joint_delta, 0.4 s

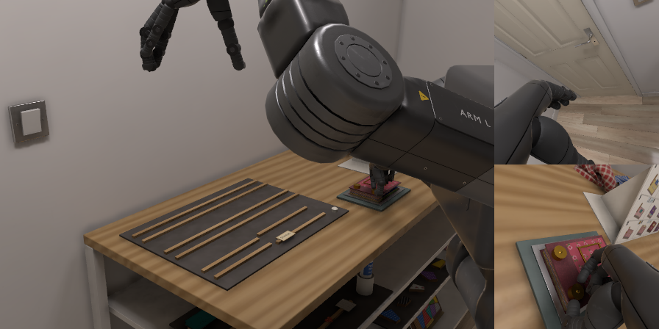R joints -27 13 65 116 10 -81 35, 78 -640 35, 0 0 -100, 6 -100 0, 15, tips 17 26 106, 17 68 108, 7 44 73, -10 40 64, -21 39 58. L joints 112 22 -61 88 74 -112 59, 466 81 531, 0 0 -100, -100 0 0, 96, tips 15 12 123, 21 -106 124, 4 -106 125, -13 -107 122, -28 -104 102. Torso joints 360. Base. Camera 331 787 646, 8 -93 -35, -100 -9 0

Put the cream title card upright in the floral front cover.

R499506505508505486499503t500498500i500501499m500500500r500500503l500500501 B500500500
